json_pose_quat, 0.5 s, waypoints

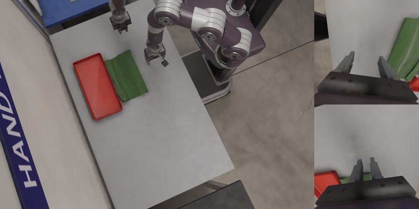R 424 -224 77, 1 -1 -100, -100 1 -1, 24. L 331 -5 73, 0 0 -100, 100 0 0, 70. Base. Camera 522 512 1462, -7 -21 -98, -92 39 -1
{"right": {"position": [0.424, -0.224, 0.077], "rotation": [0.002, -0.705, 0.709, -0.005], "gripper": 0.024}, "left": {"position": [0.331, -0.005, 0.073], "rotation": [0.000, -0.708, -0.706, -0.001], "gripper": 0.070}, "base": [0.000, 0.000, 0.000]}

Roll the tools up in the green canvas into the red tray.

{"right": {"position": [0.427, -0.224, 0.075], "rotation": [0.002, -0.708, 0.706, -0.002]}, "left": {"position": [0.334, -0.006, 0.071], "rotation": [0.000, -0.708, -0.706, 0.000]}, "base": [0.084, -0.002, -0.004]}
